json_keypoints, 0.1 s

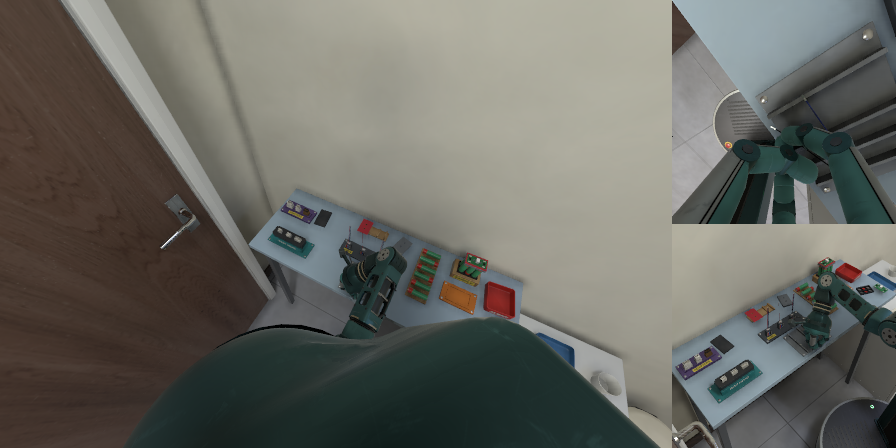R 296 -248 18, 6 8 -99, -59 -80 -10, 5, tips 0 23 118, 5 3 150, -4 2 149. Base. Head -35 55. Camera 89 -41 824, 47 -33 -82, -57 -82 0
{"arm": {"points": [289.2, -258.1, 137.1, 303.7, -237.8, 19.0, 288.7, -258.2, 16.4], "thumb": [0.0, 22.5, 118.1], "index": [5.1, 2.9, 149.7], "middle": [-4.0, 2.3, 149.2]}, "base": [0.0, 0.0, 0.000], "head": [-0.610, 0.960]}

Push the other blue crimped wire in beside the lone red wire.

{"arm": {"points": [289.2, -258.1, 138.9, 303.0, -238.7, 20.7, 289.4, -257.4, 18.3], "thumb": [0.0, 22.5, 118.3], "index": [4.7, 2.7, 149.2], "middle": [-1.9, 1.2, 148.6]}}
